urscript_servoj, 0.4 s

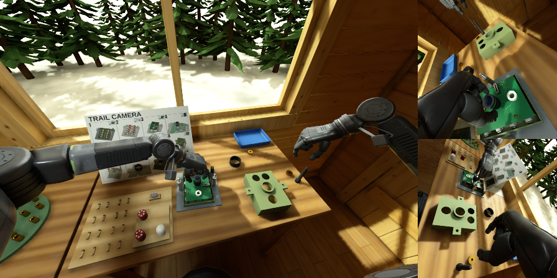R joints 9 75 12 96 107 -88 -53, 376 -451 173, 0 1 -100, 49 87 1, 23, tips 15 20 125, 15 73 126, 6 44 74, -10 40 66, -21 39 59. L joints 90 21 -103 92 101 -42 -23, 438 -52 64, 0 1 -100, -5 100 1, 25, tips 15 -19 125, 15 -75 126, 6 -43 74, -10 -40 65, -21 -39 59. Torso joints 294. Base. Camera 95 -21 566, 74 -17 -65, -22 -98 1
servoj([0.1583, 1.3099, 0.2179, 1.6687, 1.8712, -1.5445, -0.9221]) # right
rq_move(193) # right
set_thumb([0.015, 0.020, 0.125]) # right
set_index([0.015, 0.073, 0.126]) # right
set_middle([0.006, 0.044, 0.074]) # right
set_ring([-0.010, 0.040, 0.066]) # right
set_little([-0.021, 0.039, 0.059]) # right
servoj([1.5762, 0.3748, -1.7914, 1.6105, 1.7710, -0.7340, -0.4067]) # left
rq_move(189) # left
set_thumb([0.015, -0.019, 0.125]) # left
set_index([0.015, -0.075, 0.126]) # left
set_middle([0.006, -0.043, 0.074]) # left
set_ring([-0.010, -0.040, 0.065]) # left
set_little([-0.021, -0.039, 0.059]) # left
set_torso([0.294])
set_base([0.000, 0.000, 0.0000])

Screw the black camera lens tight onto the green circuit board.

servoj([0.1596, 1.3117, 0.2186, 1.6705, 1.8723, -1.5450, -0.9196]) # right
set_index([0.015, 0.072, 0.125]) # right
servoj([1.5852, 0.4011, -1.8114, 1.8046, 1.1504, -0.7562, 0.5672]) # left
set_index([0.015, -0.074, 0.126]) # left
set_middle([0.006, -0.044, 0.074]) # left
set_ring([-0.010, -0.040, 0.066]) # left
set_torso([0.293])
set_base([0.000, 0.000, -0.0001])
